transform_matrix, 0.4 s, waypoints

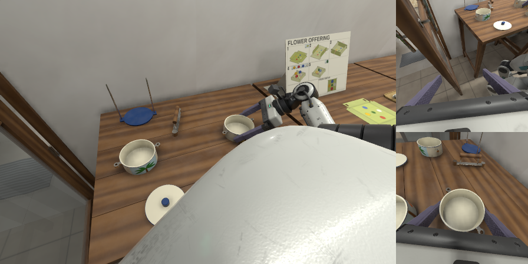R 306 -543 829, 62 34 -71, 49 -87 0, 119. L 262 370 914, 50 -50 -71, -71 -71 0, 128. Base. Head -50 45. Camera 122 -62 1298, 45 -54 -71, -77 -64 0
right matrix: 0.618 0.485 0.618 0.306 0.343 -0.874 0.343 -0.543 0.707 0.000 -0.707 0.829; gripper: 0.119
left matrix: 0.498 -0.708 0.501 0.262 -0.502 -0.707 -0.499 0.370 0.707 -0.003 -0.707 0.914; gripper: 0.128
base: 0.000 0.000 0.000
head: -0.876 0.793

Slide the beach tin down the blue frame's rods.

right matrix: 0.614 0.488 0.620 0.321 0.344 -0.873 0.346 -0.535 0.710 0.001 -0.704 0.869; gripper: 0.109
left matrix: 0.499 -0.708 0.500 0.262 -0.503 -0.706 -0.499 0.369 0.706 -0.002 -0.708 0.914
base: 0.000 0.000 -0.001
head: -0.875 0.793
